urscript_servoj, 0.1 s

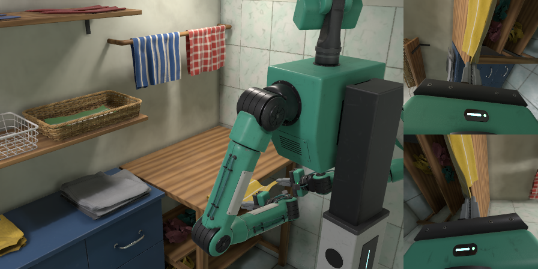R joints -33 30 -34 117 -78 -32 2, 339 -169 44, 93 16 -32, 32 4 95, 2. L joints 2 27 -88 110 -66 -95 9, 295 83 43, 93 17 -34, -33 -7 -94, 2. Torso joints 759. Base. Camera -668 1014 894, 74 -55 -38, -60 -80 0
servoj([-0.5835, 0.5235, -0.5895, 2.0421, -1.3676, -0.5553, 0.0342]) # right
rq_move(251) # right
servoj([0.0390, 0.4710, -1.5292, 1.9279, -1.1563, -1.6587, 0.1582]) # left
rq_move(251) # left
set_torso([0.759])
set_base([0.000, 0.000, 0.0000])

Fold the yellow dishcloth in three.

servoj([-0.5238, 0.5603, -0.6160, 2.1423, -0.9628, -0.6470, -0.3157]) # right
rq_move(255) # right
servoj([0.0517, 0.4902, -1.4751, 2.0349, -1.0133, -1.6427, 0.0672]) # left
rq_move(255) # left
set_base([0.000, 0.000, -0.0004])
